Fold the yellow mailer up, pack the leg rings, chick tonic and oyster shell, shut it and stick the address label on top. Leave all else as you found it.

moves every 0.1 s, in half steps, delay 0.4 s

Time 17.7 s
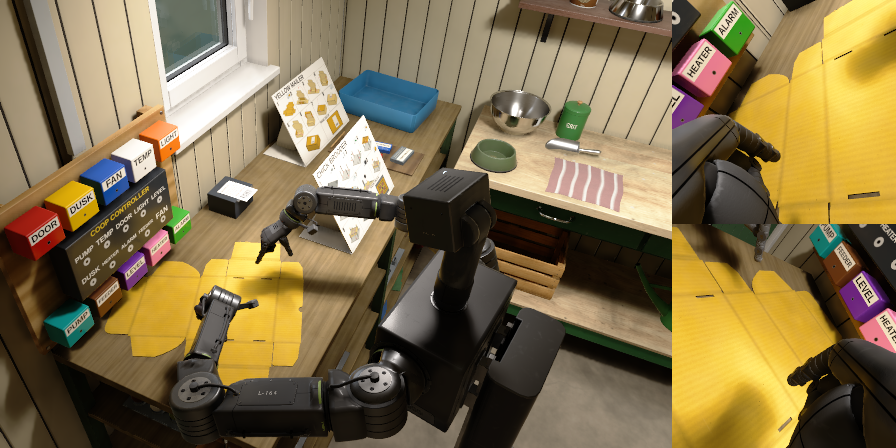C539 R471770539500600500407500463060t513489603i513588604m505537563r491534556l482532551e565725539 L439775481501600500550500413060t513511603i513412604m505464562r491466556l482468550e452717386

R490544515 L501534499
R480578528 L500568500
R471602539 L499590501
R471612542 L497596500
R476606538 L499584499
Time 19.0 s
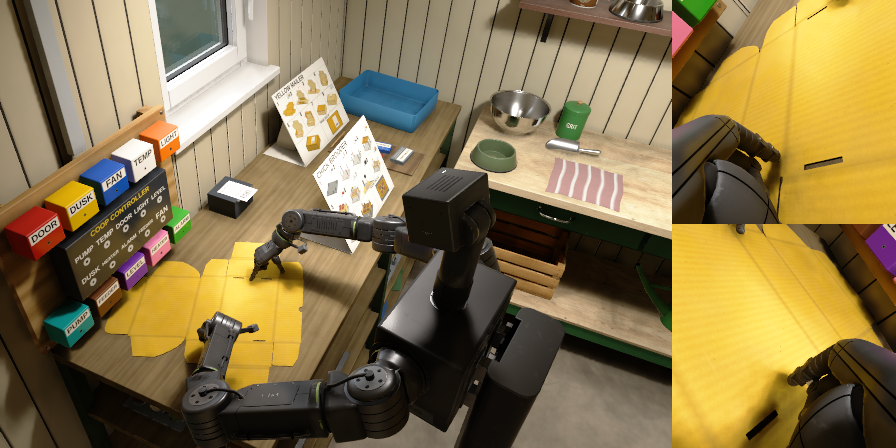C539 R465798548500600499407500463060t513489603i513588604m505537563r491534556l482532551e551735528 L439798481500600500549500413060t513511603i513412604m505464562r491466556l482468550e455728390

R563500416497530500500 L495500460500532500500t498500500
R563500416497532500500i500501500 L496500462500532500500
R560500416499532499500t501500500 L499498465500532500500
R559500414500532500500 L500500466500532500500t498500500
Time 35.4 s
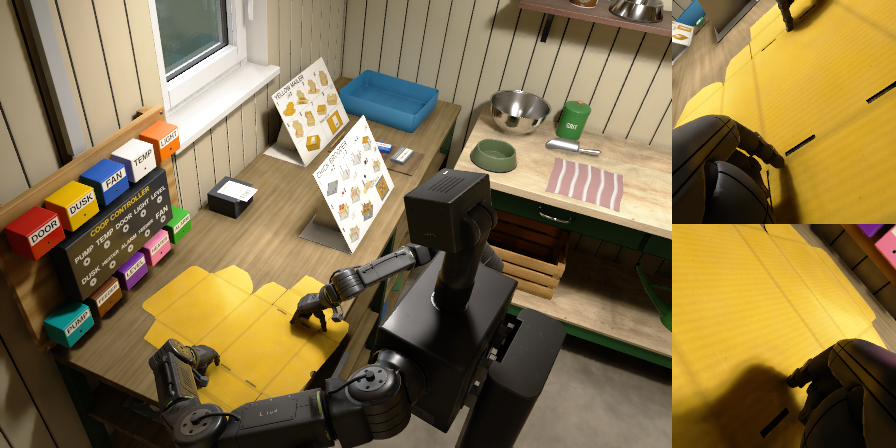C539 R497798502500600500403499524057t516492602i513585605m505537563r491534556l482532551e587746532 L435796459502600501462501408037t514492597i513421606m505464562r491466556l482468550e454727376

R441490511510482501500t500499500 L476498515503454492500i499495493e497492506
R436494512511480503500i500503499 L477498514503454492500t500498498i500501499e497490506
R435494511513480502500 L477498514503454492500t500489498i501512498m500500498r500500498l501500498e497488508
R433496512513480502500 L477496514503454492500t499500500i500501499m500499500r500501500l501500500e496486513
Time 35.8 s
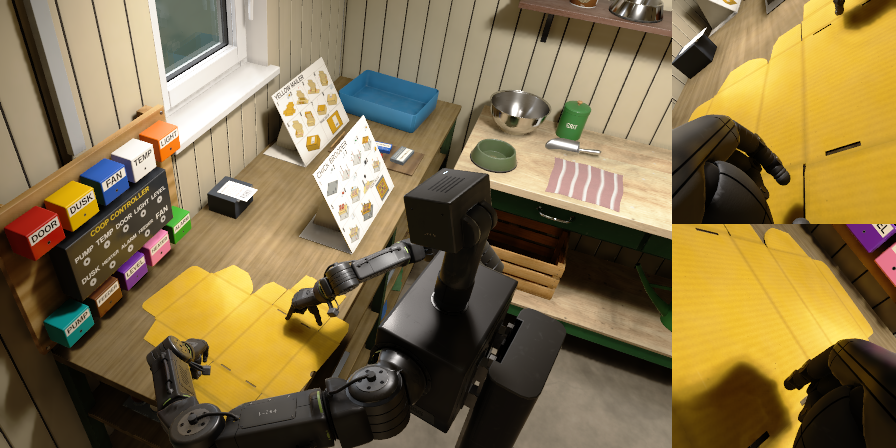C539 R492793503500600503402499518057t513491604i513584606m505537563r491534556l482532551e583745533 L431792461507600503487504401026t513487597i513433601m505464562r491466555l482467550e454724375

R433494512513480502500 L479498515503454492500i500498497e496484516
R433496512511480503500 L477498517503454492500t500506500m500500501r500500501e496480518
R433496512511480503500 L479498515503452492500e494480523
R433496512511480503500 L477496514504452490500e493478527
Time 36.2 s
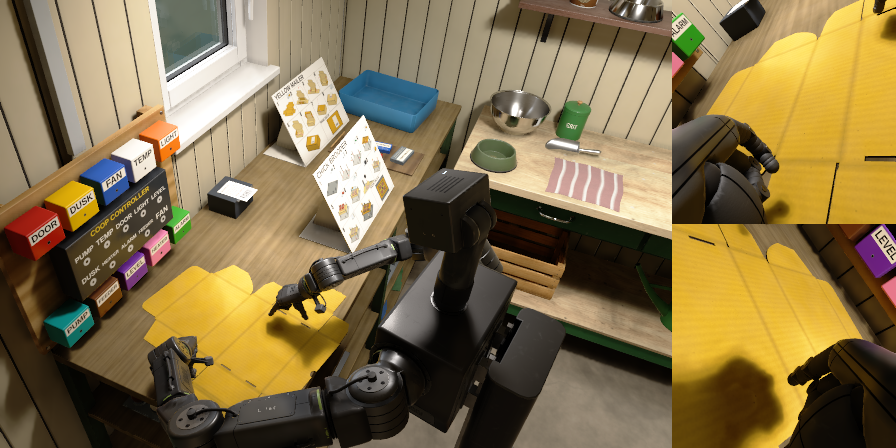C539 R482792505498600510400498507060t513490603i513588604m505537563r491534556l482532551e574744532 L427792464511599507515505401027t513488591i513432594m505464562r491466556l482467550e453722375

R433494512513480502500 L477496514504452490500e494482528
R435494511513478502500 L477496514501454490500
R435494511511478503500 L477496514501452490500
R436496512511480503500 L479498515501452490500
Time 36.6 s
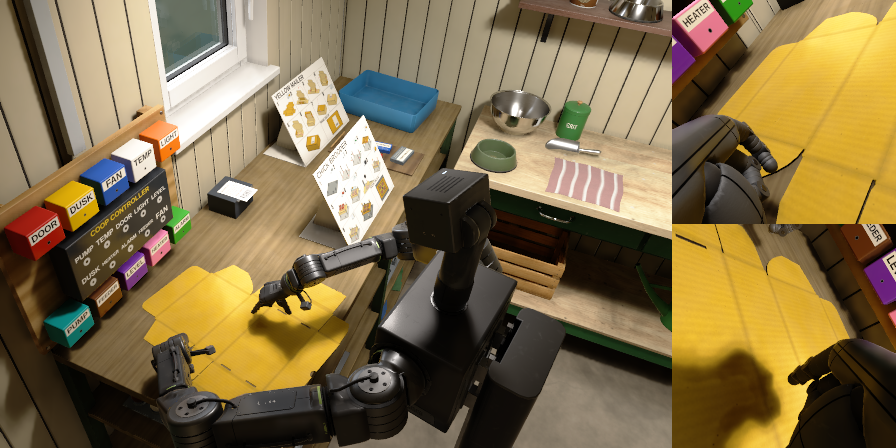C539 R470792507496599516400497495060t513490603i513589604m505537563r491534556l482532551e564742530 L422792467514598511541505409031t513490591i513431591m505463563r491466556l482467550e452718378

R435496514511480503500 L479498515503452492500
R435496514513480502500 L479498515503452492500
R433494512513480502500 L480498514503452492500
R435494511511480503500 L480498514503452492500
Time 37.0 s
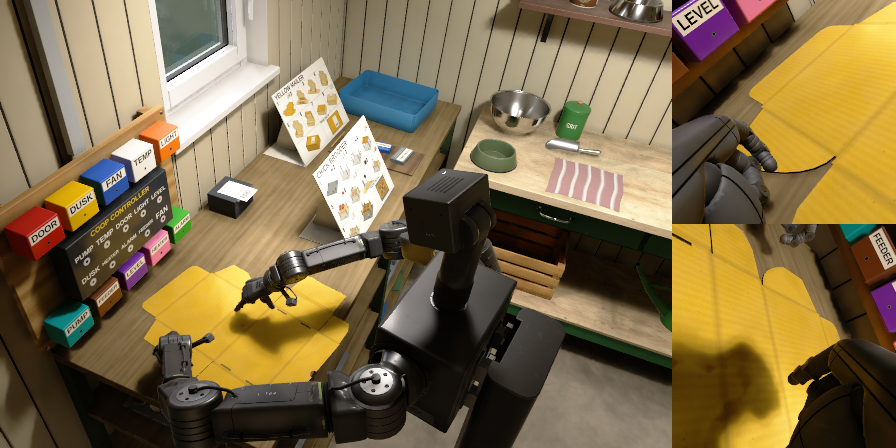C539 R458791510493597522402497482060t513490603i513589604m505537563r491534556l482532551e555740528 L418792469516597517565503424031t513491591i513431591m505463563r491466556l482467550e451716382

R438496511511480503500 L480496514503452492500
R441498511511480503500 L479498515503454492500
R450506510511484503500 L479498515503454492500
R462514507508488503500 L479498515503454492500
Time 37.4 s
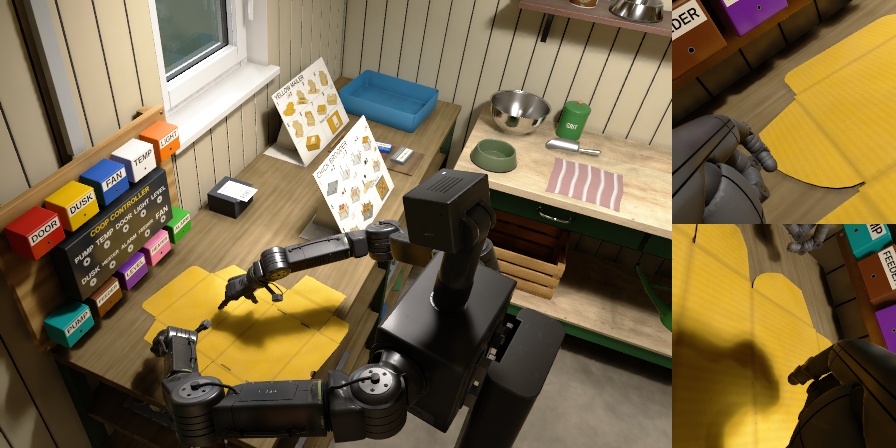C539 R446790512490596528404498471060t513490603i513589604m505537563r491534556l482532551e545737523 L414791472516596523583499445031t513491591i513431591m505463563r491466556l482467550e452718385

R479528504 L480498514503452492500e508506548
R493534501 L482496515503452492500
R500534500 L480496514503452492500
R503530500 L480498514501454490500
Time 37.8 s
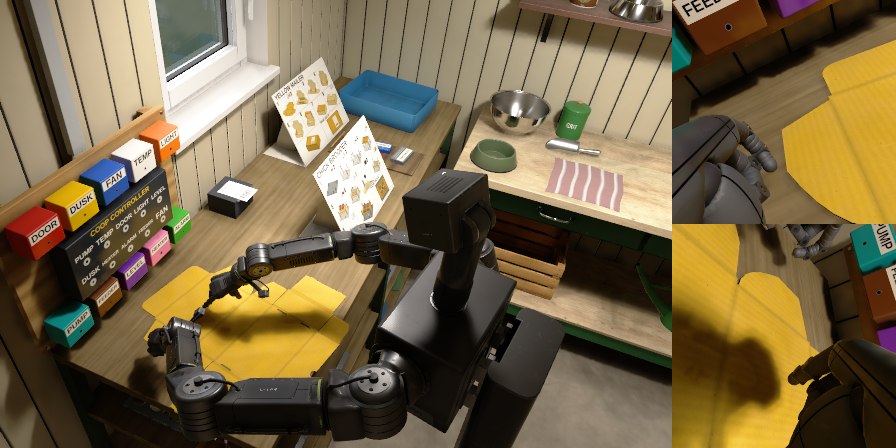C539 R435791514486594532409500460060t513490603i513589604m505537563r491534556l482532551e535734516 L410791475514595528595495469031t513491591i513431591m505463563r491466556l482467550e453720390

R503522500 L482502513501456490500
R504518499 L484508513501462493500
R506514497 L490522510501470496500
R507516499 L493534507500482497500
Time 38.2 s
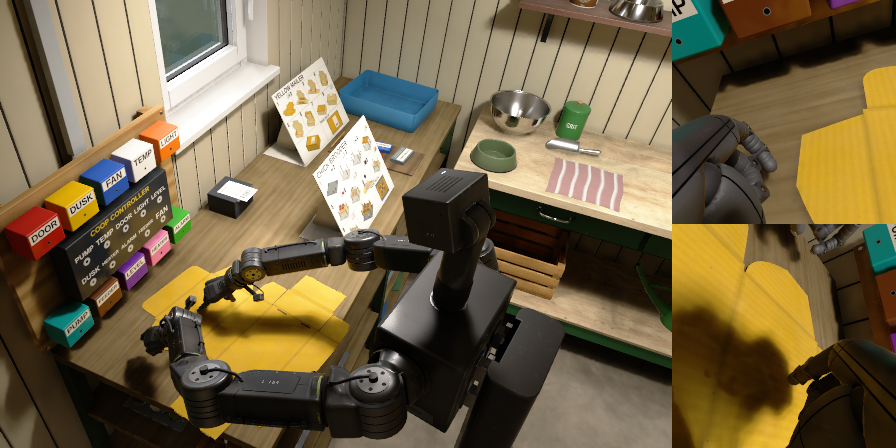C539 R432796515484593534410500457060t513490603i513589604m505537563r491534556l482532551e531735511 L406791478511594533599490497031t513491591i513431591m505463563r491466556l482467550e454721397

R506518500i501501500 L497540503
Rt503501501 L499536501500496500500
Rt504501501i503501500
Rt505502501
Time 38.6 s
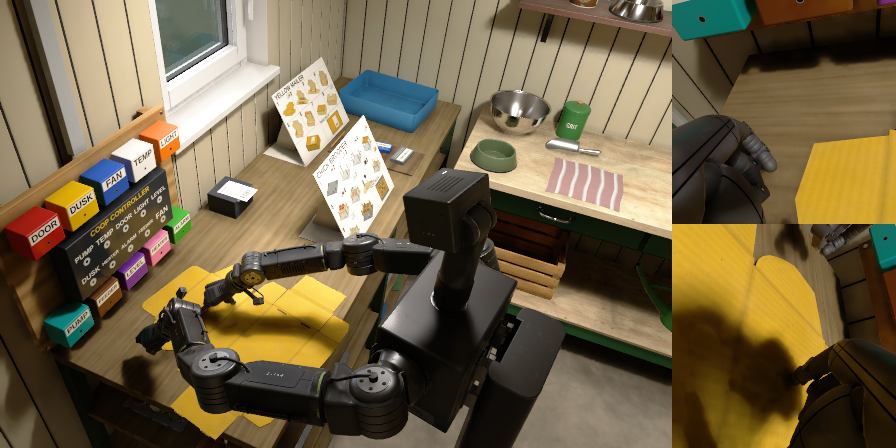C539 R432799515484593534410499457062t511489603i512589604m505537563r491534556l482532551e531736509 L403792480507593537597485519031t513491591i513430591m505463563r491466556l482467550e457723405

Rt506502501i504501500 L499502501
Ri505501500
Rt507503501
Rt507503502i505502500
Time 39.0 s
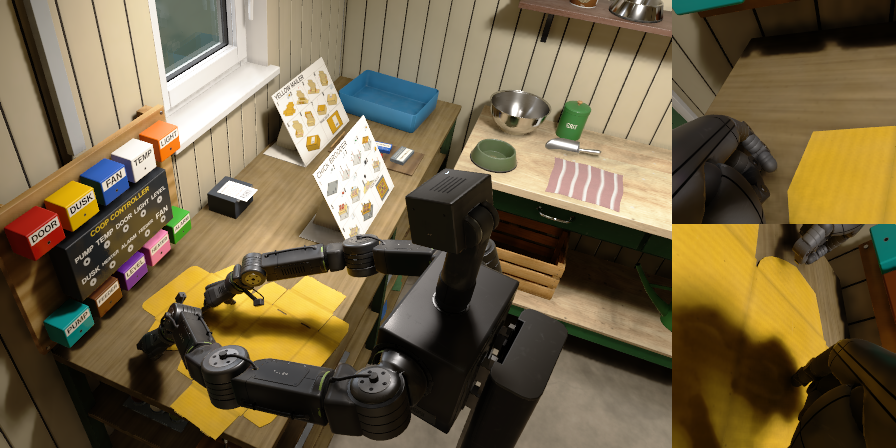C539 R432799515483593534410499457062t509488603i510589604m505537563r491534556l482532551e530736508 L402798480507593537596484523031t513491591i513431591m505463563r491466556l482467550e460727409

Rt508504502i506502500
hold
Rt509504502 L499500504
Rt508504502
Rt509504502i506501500
hold
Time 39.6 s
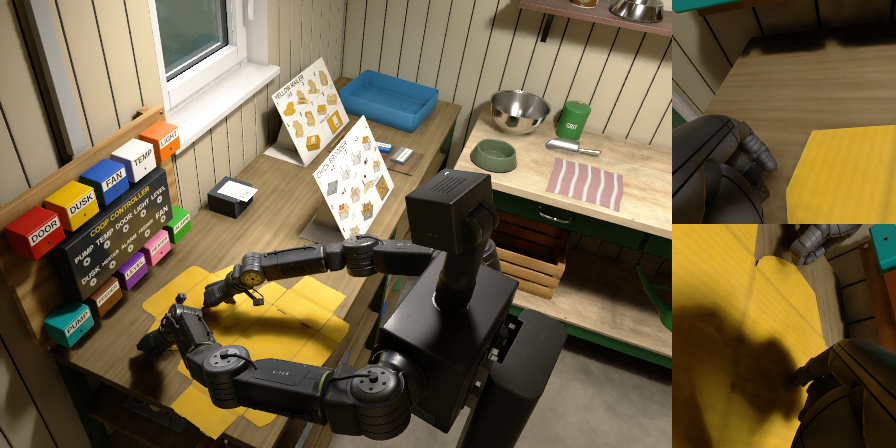C539 R432799515483593534410499457062t510488602i511589604m505537563r491534556l482532551e530736508 L402799480506593537596484523031t513491591i513431591m505463563r491466556l482467550e460727410

R506518500
Rt509504502
hold
Rt509505502i505500501
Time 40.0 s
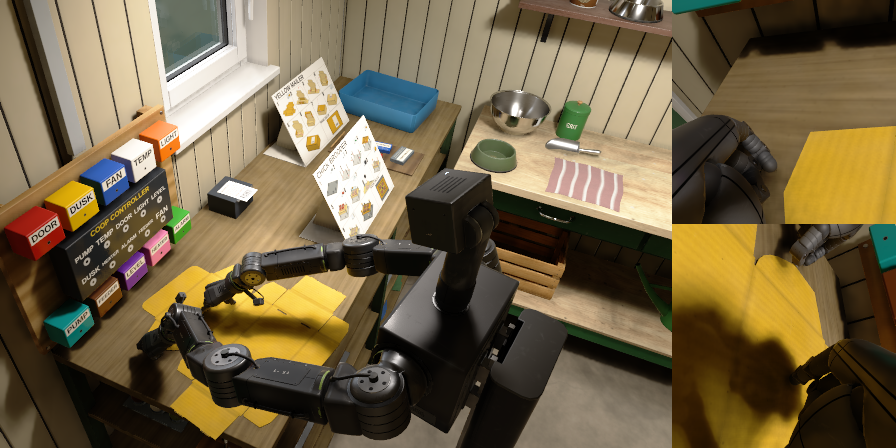C539 R432799515483593534410499457062t511489603i512589604m505537563r491534556l482532551e530736508 L402799481506593537596484523031t513491591i513431591m505463563r491466556l482467550e460728410

hold
hold
Rt510505502i505499501 L503508503
R507518499 L504514504
L507514510
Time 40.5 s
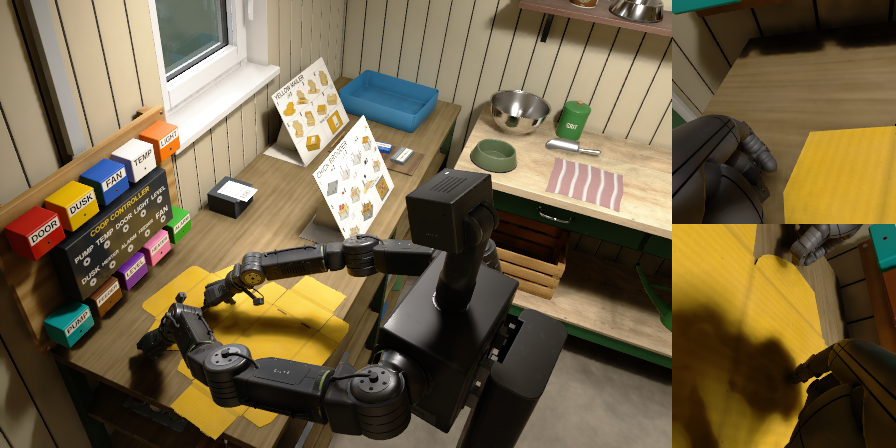C539 R432799515483593534410499457062t512489603i513590604m505537563r491534556l482532551e530736508 L402799481506593537596484523031t513491591i513431591m505463563r491466556l482467550e460728410

L511510514
Rt511506502 L513504518
L514500517
L510494513i500500501
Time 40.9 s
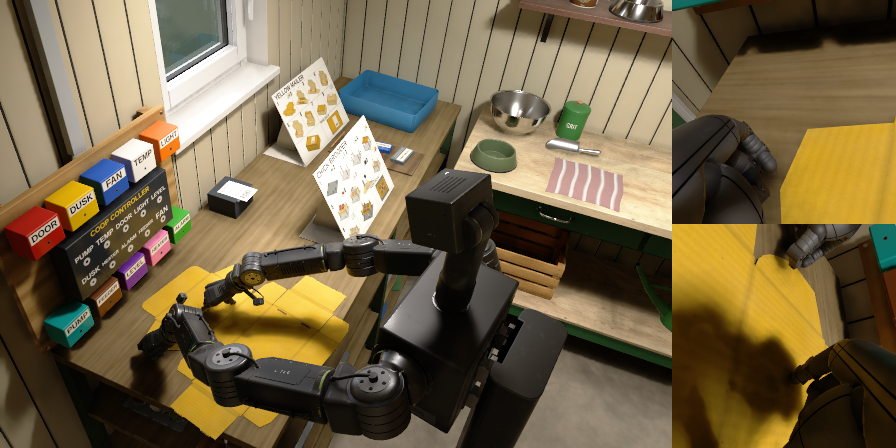C539 R432799515483593534410499457062t512489603i513590604m505537563r491534556l482532551e530736508 L402800481506593537596484523031t513491591i513431591m505463563r491466556l482467550e461728411

L508488511500502500500
Ri506498501 L506480511
Rt512507502 L506474511i501506500
R507518499 L507468513i501508500e490478499
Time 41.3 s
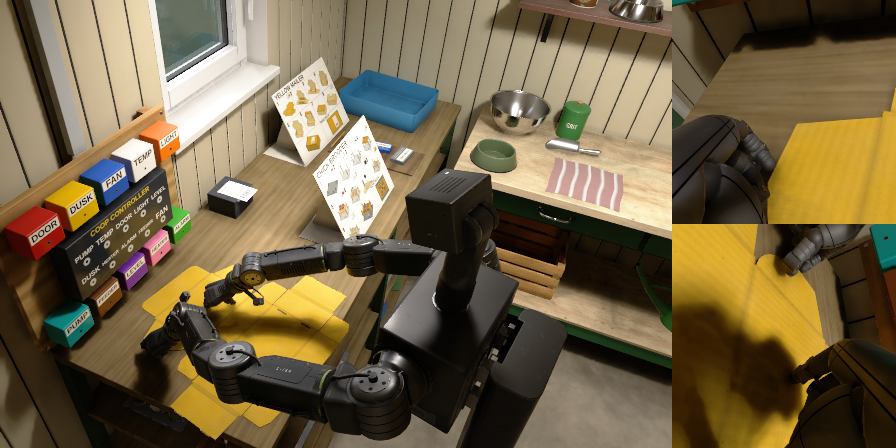C539 R432799515484592534410500457062t512489603i513590604m505537563r491534556l482532551e530736508 L404800483506593537596484524032t513491591i512428591m505463563r491466556l482467550e462729413

L510464516i501509499
L514464520i502510499
L515464524i502510499
L515472524i502511499
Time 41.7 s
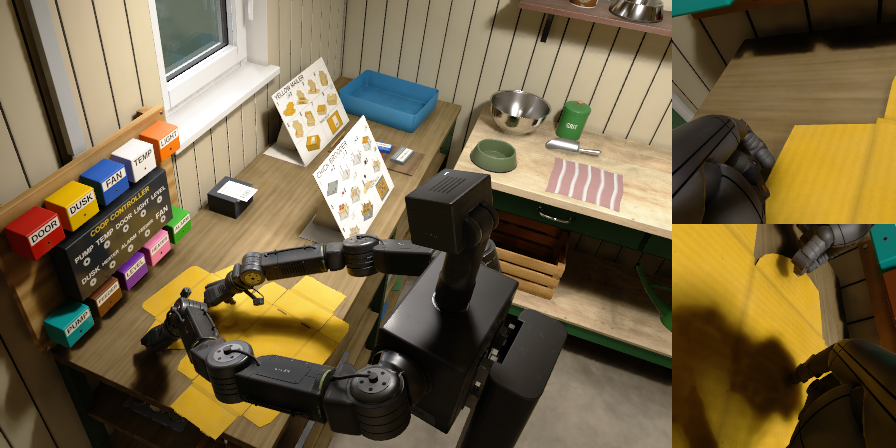C539 R432799515483592534410499457062t512489603i513590603m505537563r491534556l482532551e530736508 L404797484506593536596485524034t513491591i512425592m505463563r491466556l482467550e461728413

Rt513508502i506497501 L515480521i502512499
Li502512499
Ri506496502 L510498510
Ri505496502 Li502511499
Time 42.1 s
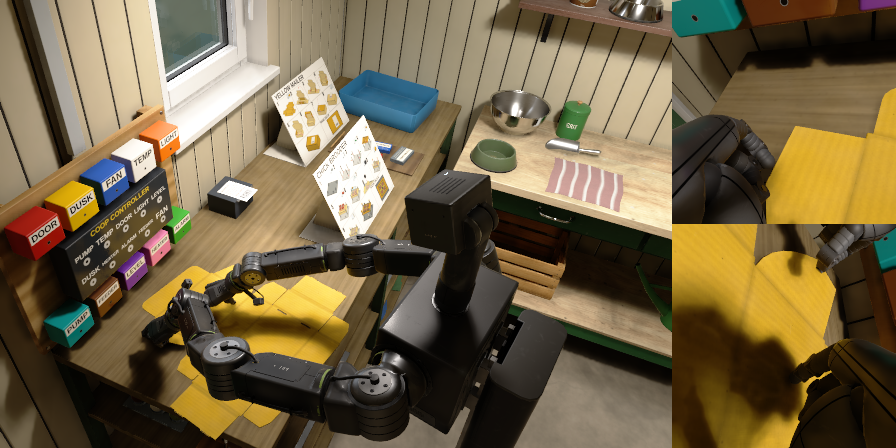C539 R432799515483592534410500457062t512489603i513590603m505537563r491534556l482532551e530736508 L406791486505593536596485524033t513491591i512426591m505463563r491466556l482467550e459724412

Ri505494502
Rt513508502i505493502 Li499498501
Ri505492503 Li499493501
Ri504490503 Li499493501
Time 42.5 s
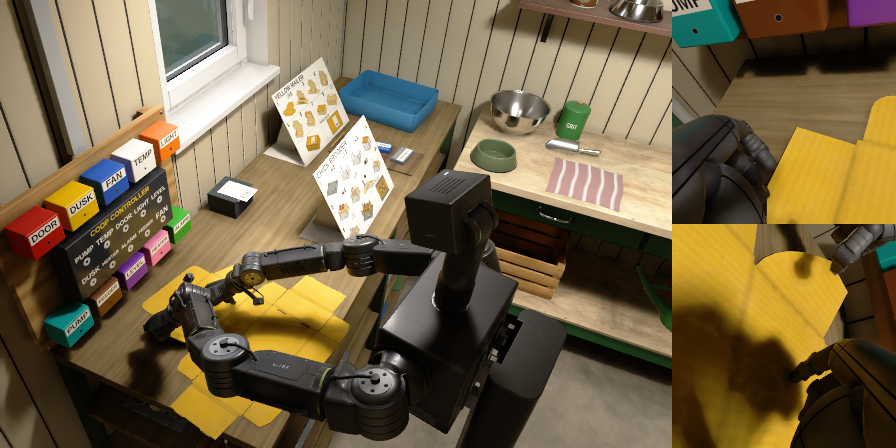C539 R432798515483592534410500457062t512489603i513590603m505537563r491534556l482532551e530736508 L407789488506593537596485524030t513491591i513433591m505463563r491466556l482467550e459722412

Ri504488503 Li499496500
Ri504487504 L500500497
Rt513509502i504486504
Ri504485504 Li500499500
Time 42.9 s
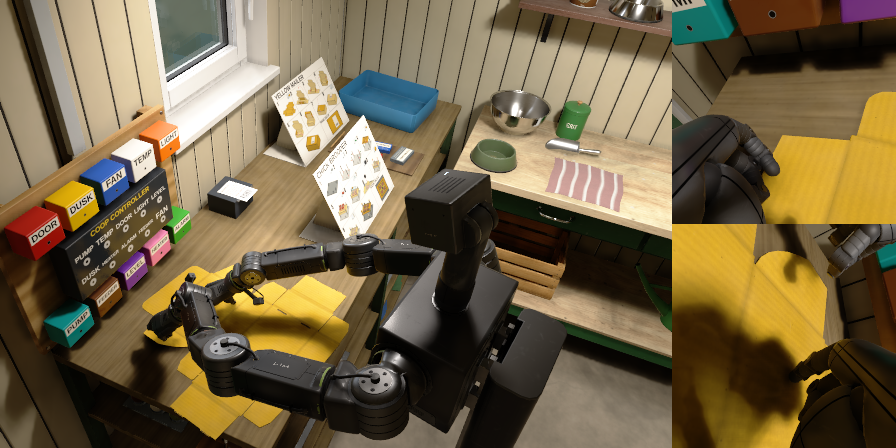C539 R432798515484593534410500457062t513489603i514590603m505537563r491534556l482532551e530736508 L407789488506593537596484523030t513491591i513434591m505463563r491466556l482467550e459722413

Rt513510503
hold
Ri503486504
hold
